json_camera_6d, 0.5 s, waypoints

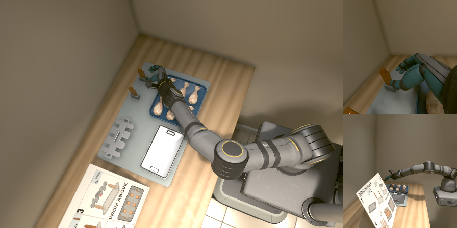R -94 -169 1011, -70 -8 71, 39 -87 30, 29, tips 12 19 104, 18 60 106, 3 61 105. Base. Camera 964, -8 -35 -93
{"arm": {"position": [-0.094, -0.169, 1.011], "rotation": [-0.591, -0.486, -0.643, 0.393, -0.870, 0.297], "gripper": 0.029, "thumb": [0.012, 0.019, 0.104], "index": [0.018, 0.060, 0.106], "middle": [0.003, 0.061, 0.105]}, "base": [0.000, 0.000, 0.000]}

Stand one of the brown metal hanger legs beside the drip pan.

{"arm": {"position": [-0.123, -0.174, 1.041], "rotation": [-0.597, -0.476, -0.646, 0.376, -0.877, 0.299], "gripper": 0.018, "thumb": [0.013, 0.025, 0.104], "index": [0.018, 0.054, 0.105], "middle": [0.004, 0.055, 0.105]}, "base": [0.000, 0.000, 0.000]}
